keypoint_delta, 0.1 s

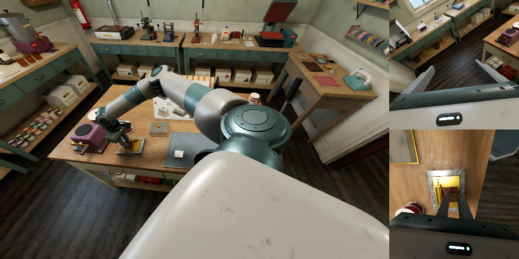R -422 702 438, 0 100 0, -18 0 -98, 23. L -566 213 -327, -71 58 38, 56 16 81, 128. Base. Head -59 51. Camera 769, 0 78 63, 100 0 0

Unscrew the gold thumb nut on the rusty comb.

R501500500511500511484500488 L500500500 B500500500 E501500
